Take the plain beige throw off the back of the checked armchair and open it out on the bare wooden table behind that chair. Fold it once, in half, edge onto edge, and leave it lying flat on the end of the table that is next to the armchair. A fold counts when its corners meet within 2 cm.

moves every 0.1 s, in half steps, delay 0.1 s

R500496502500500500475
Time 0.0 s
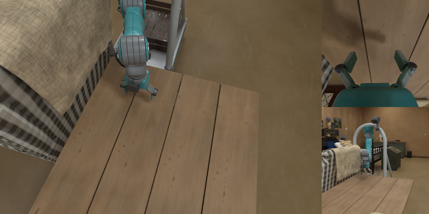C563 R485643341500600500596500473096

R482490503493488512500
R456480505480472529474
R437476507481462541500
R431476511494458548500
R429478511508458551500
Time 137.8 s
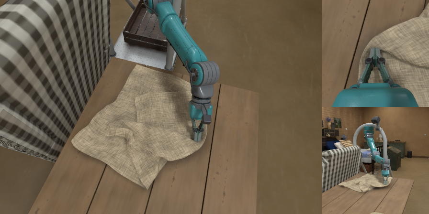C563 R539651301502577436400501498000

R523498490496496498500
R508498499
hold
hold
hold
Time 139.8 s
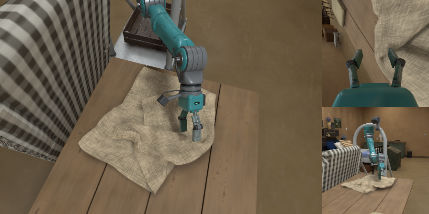C563 R527633299505567426470572563078

R466486505498548448500
R464486503498548448500
R464488503500548448500
R466486503500546448500
R466486503500546448500
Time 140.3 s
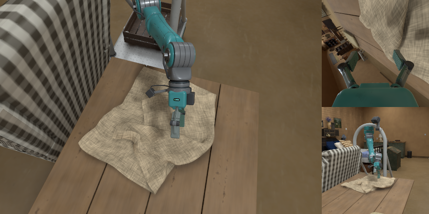C563 R518630300503565424536570561090

R464488503498548448500
R466490505498548448500
R466488505500546448500
R466486503500546448500
R464488503498546446500
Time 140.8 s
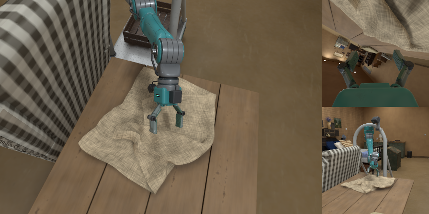C563 R508628301501563423586539532090

R464490503498546446500
R466488503498546448500
R466488505498546448500
R464490505498546446500
R464488503498546446500
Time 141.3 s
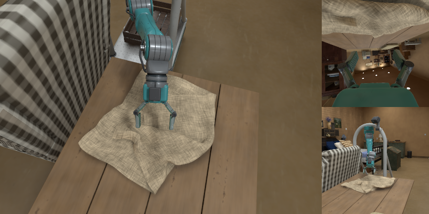C563 R498626301498562422599489489090

R466488503498546446500
R466490503496546446500
R466490505496544448500
R466490505496544448500
R464490503496546446500
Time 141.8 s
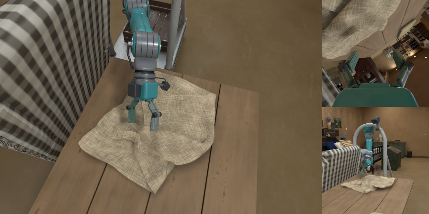C563 R490624302496561421573447455090

R464490503496546446500
R466492505496546448500
R466492505496546448500
R464492503496544446500
R464490503494544445500
